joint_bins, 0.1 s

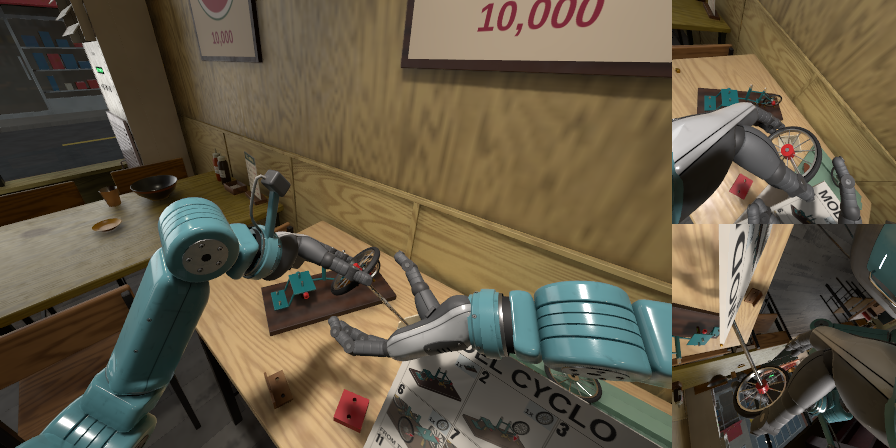R joints 88 53 -84 135 56 -28 -90, 450 -17 320, 80 60 -3, -50 64 -59, 96, tips 15 -16 121, 21 110 122, 4 110 123. L joints 49 13 -24 123 44 -95 105, 491 8 323, 1 -92 -40, -85 -22 47, 92, tips 15 7 125, 21 -101 125, 3 -99 125. Torso joints 284. Base. Head 5 31. Camera 167 7 602, 85 7 -52, 8 -100 0

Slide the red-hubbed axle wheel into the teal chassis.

129 128 128 128 129 128 128 253 128 128 128 128 128 128 128 128 128 128 128 128 128 128 128 128 205 128 128 128 128 128 128 128 128 128 128 128 128 128 128 128
